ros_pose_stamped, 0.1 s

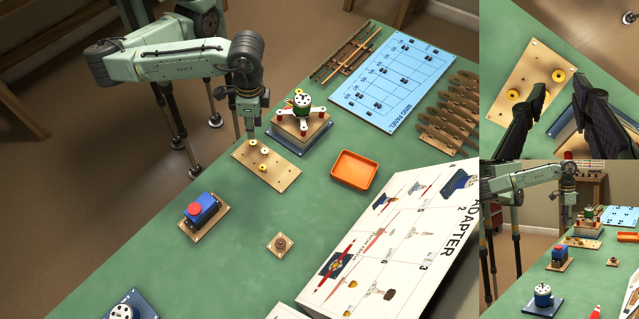R 641 -84 948, 0 0 -100, -74 67 1, 32. Camera 1095 -364 1648, -47 24 -85, 56 83 -8
pose: {position: {x: 0.6413, y: -0.0838, z: 0.9484}, orientation: {x: 0.406, y: -0.914, z: -0.003, w: 0.000}}
gripper: {position: 0.0324}

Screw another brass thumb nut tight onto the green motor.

pose: {position: {x: 0.6417, y: -0.0849, z: 0.9258}, orientation: {x: 0.527, y: -0.850, z: 0.002, w: -0.001}}
